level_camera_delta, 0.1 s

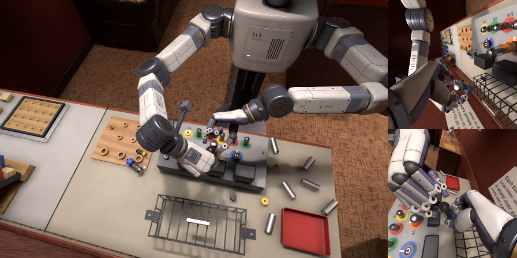R 13 613 217, 15 97 21, 83 -1 -55, 15, tips 16 26 124, 16 66 125, 7 45 62, -10 43 56, -22 41 51. L 36 578 256, -46 56 -69, 81 -7 -59, 26, tips 15 -18 124, 15 -75 125, 6 -44 74, -10 -40 66, -21 -39 60. Base. Camera 854, -4 88 47, 100 4 0

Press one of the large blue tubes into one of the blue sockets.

R499500500500500500485t501510498i500490498m500500500r500500500l501499500 L491517486496504497496t500497500i500504500m500500500r500500499l500500500 B500500500
